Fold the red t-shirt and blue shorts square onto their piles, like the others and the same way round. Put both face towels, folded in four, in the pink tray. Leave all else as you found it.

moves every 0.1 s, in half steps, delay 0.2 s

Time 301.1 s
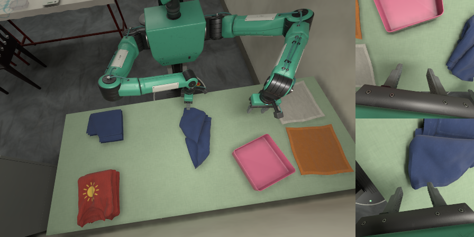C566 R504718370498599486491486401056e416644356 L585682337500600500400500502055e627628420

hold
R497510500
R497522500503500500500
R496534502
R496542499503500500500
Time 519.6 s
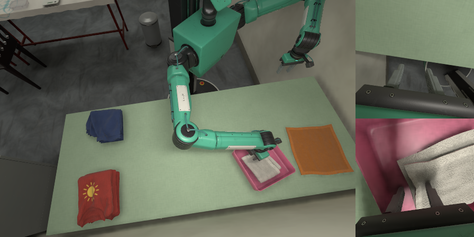C566 R591735295505599490540489409048e497658302 L646699410500600500401500487049e673635498

hold
R499504502
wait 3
R497504500502500501495
R498506499
R500506497500500500497
R500504497497500500500
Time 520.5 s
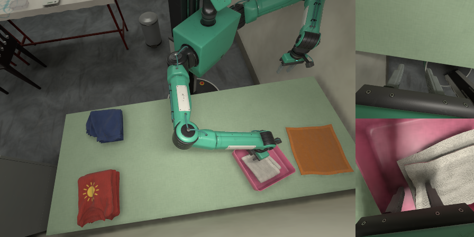C566 R591735295505599490540489409043e497658302 L646700410500600500401500487049e673635498

R500504497497500500496
R500506497498500499500
R500506497498500499496
R501506496497500498500
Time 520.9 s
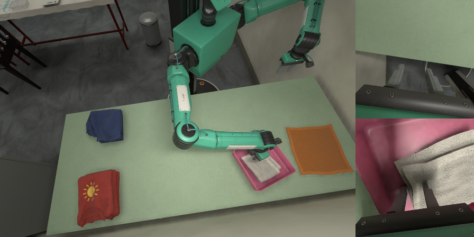C566 R591735294505599488540487409036e498658302 L646699410500600500401500487049e673635498

R501506496496500499496
R501506496496500499500
R501506496496500499496
R499506494494500498500
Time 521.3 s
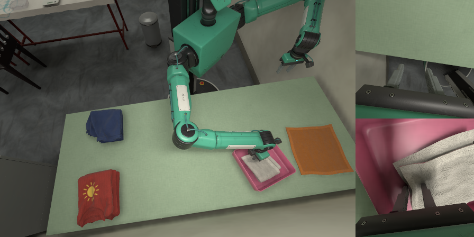C566 R591735293506599486540485410029e497658302 L646699410500600500401500487049e673635498

R499504494492500497496
R500504493491500496500
R500506493491500496495
R499506494489500495500
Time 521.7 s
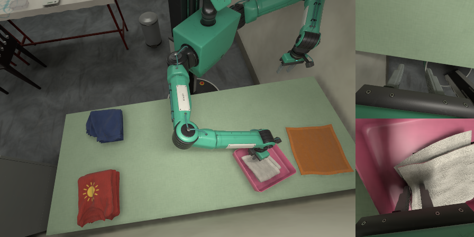C566 R592735293507598482540481410023e497658302 L646699410500600500401500487049e673635498

R498504496491500496496
hold
R499504494498500499493
R499504494500500500493
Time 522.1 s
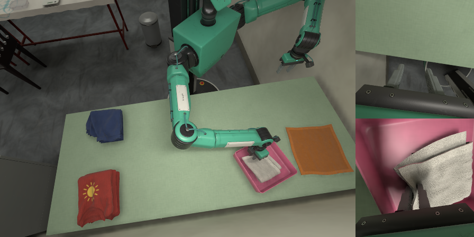C566 R592735292511596476540474412015e496657302 L646699410500600500401500487049e673635498

R498504499
hold
hold
hold
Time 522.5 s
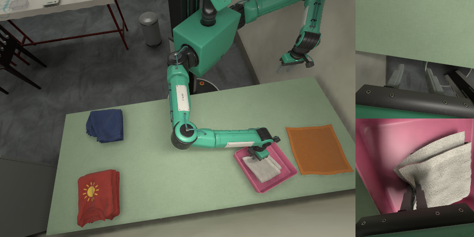C566 R593735291511596476539473412007e496658302 L646699410500600500401500487049e673635498

R497506500
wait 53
R498502499
R498494499
R500484497502502501500
R501476496503502502500
R501470496503500502500
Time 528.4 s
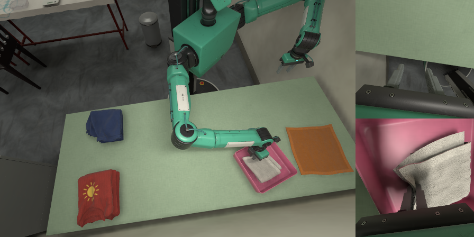C566 R593734291511596476540473412007e496657302 L646700410500600500401500487049e673635498

R501470496
R503470492502500501500
R504472491503500502500
R506472492
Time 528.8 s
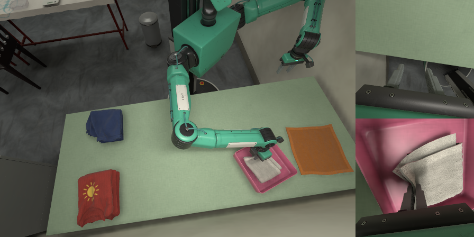C566 R593729290510597477540475411007e496655302 L646699410500600500401500487049e673635498

R507472490503500500500
R508474489503500500500
R506476487502500501500
R505480489502500501500
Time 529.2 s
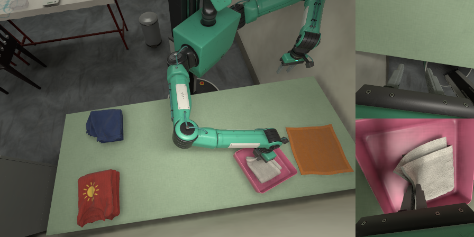C566 R594724288509597479540478411007e497654302 L646699410500600500401500487049e673635498

R504484491
R502490497
hold
hold
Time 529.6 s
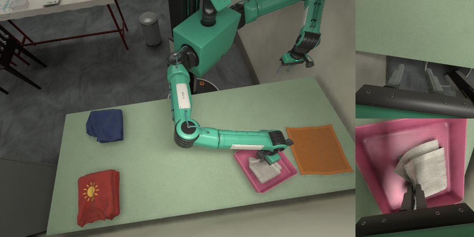C566 R596720285508598481540479411007e499652303 L646700410500600500401500487049e673635498

R497498500
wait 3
R502490497502500501500
R505478489503500502500
R510464482506500502500
